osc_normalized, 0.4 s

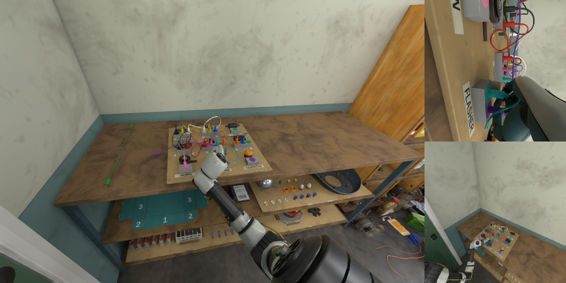R 462 -493 31, -9 -74 -66, 98 -17 6, 0, tips 13 37 105, 18 58 109, 6 45 62, -10 43 56, -22 42 51. Base. Head -41 34. Camera 85 -59 562, 59 -54 -59, -65 -76 4

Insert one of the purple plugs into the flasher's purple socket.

[0.013, -0.001, 0.085, 0.000, 0.000, 0.000, 1.00, 0.000, 0.000, 0.000, 0.000, 0.000, 0.000, 0.000, 0.000, 0.000, 0.000, 0.000, 0.000, 0.000, 0.000, 0.000, 0.000, 0.000, 0.000, 0.000, 0.000]
